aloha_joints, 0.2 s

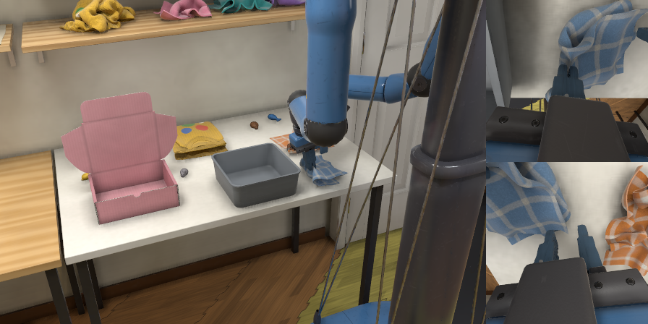R joints -32 12 71 0 -83 -68, 440 5 836, 0 0 -100, 99 17 0, 30. L joints -17 -11 96 11 -82 16, 350 89 834, 0 -19 -98, 0 -98 19, 2. Torso joints 817. Base. Camera -831 763 1584, 82 -31 -48, -37 -93 -3
[-0.302, -0.183, 1.667, 0.184, -1.433, 0.281, 0.02, -0.552, 0.208, 1.246, -0.004, -1.456, -1.190, 0.32, 0.817, 0.000, 0.000, 0.000]

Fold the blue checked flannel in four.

[-0.268, -0.193, 1.668, 0.227, -1.414, 0.239, 0.00, -0.556, 0.222, 1.177, -0.003, -1.398, -1.185, 0.32, 0.817, 0.000, 0.000, 0.000]
